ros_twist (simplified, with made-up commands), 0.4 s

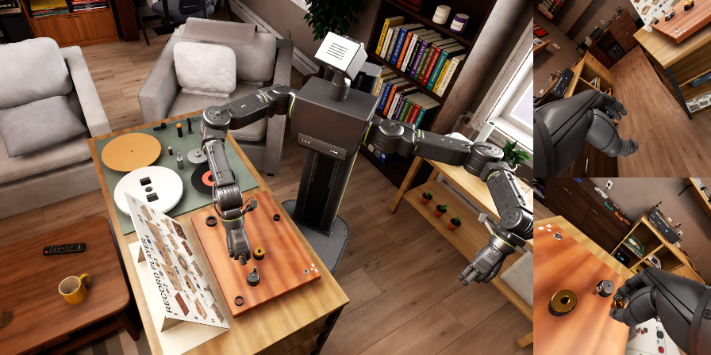R 637 -49 117, -1 -2 -100, 67 74 -2, 11, tips 14 26 105, 20 49 106, 5 50 105, -8 36 47, -19 36 42. L 402 567 175, 0 0 -100, -94 35 0, 43, tips 12 -12 104, 20 -67 105, 5 -67 105, -8 -34 56, -18 -33 50. Base. Camera 1131 220 1067, -63 -27 -73, -45 89 6

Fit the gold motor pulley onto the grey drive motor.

right_twist: {linear: {x: 0.034, y: 0.073, z: -0.047}, angular: {x: 0.00, y: 0.00, z: 0.19}}
right_gripper: {position: 0.000}
right_thumb: {thumb_x: 0.000, thumb_y: 0.000, thumb_z: 0.000}
right_index: {index_x: 0.000, index_y: 0.000, index_z: 0.000}
right_middle: {middle_x: 0.000, middle_y: 0.000, middle_z: 0.000}
right_ring: {ring_x: 0.000, ring_y: 0.000, ring_z: 0.000}
right_little: {little_x: 0.000, little_y: 0.000, little_z: 0.000}
left_twist: {linear: {x: 0.000, y: 0.001, z: 0.000}, angular: {x: -0.01, y: 0.00, z: 0.00}}
left_gripper: {position: 0.043}
left_thumb: {thumb_x: 0.000, thumb_y: 0.000, thumb_z: 0.000}
left_index: {index_x: 0.000, index_y: 0.000, index_z: 0.000}
left_middle: {middle_x: 0.000, middle_y: 0.000, middle_z: 0.000}
left_ring: {ring_x: 0.000, ring_y: 0.000, ring_z: 0.000}
left_little: {little_x: 0.000, little_y: 0.000, little_z: 0.000}
cmd_vel: {linear: {x: 0.000, y: 0.000}, angular: {z: 0.000}}
